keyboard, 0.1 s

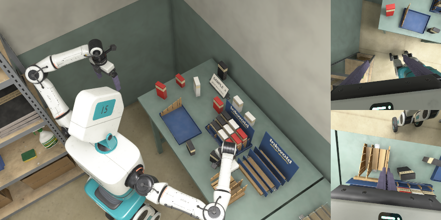R 178 1575 609, 0 100 0, -52 0 86, 3. L -402 1303 1009, 0 100 0, 78 0 -63, 128. Base. Camera 1716, -7 84 53, 100 8 0

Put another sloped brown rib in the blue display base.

R> a11 r5 w20 e1 x2
